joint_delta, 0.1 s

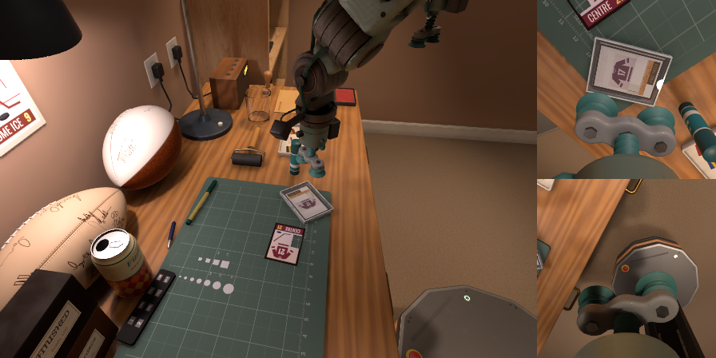R joints 140 -11 59 74 64 -58 -5, 501 60 298, 0 0 -100, 0 -100 0, 40. L joints 142 3 -13 110 -7 -32 73, 510 332 116, 0 -1 -100, 99 -15 0, 40. Torso joints 558. Camera 194 663 490, 60 -43 -67, -59 -80 -1

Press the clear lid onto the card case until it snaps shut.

done
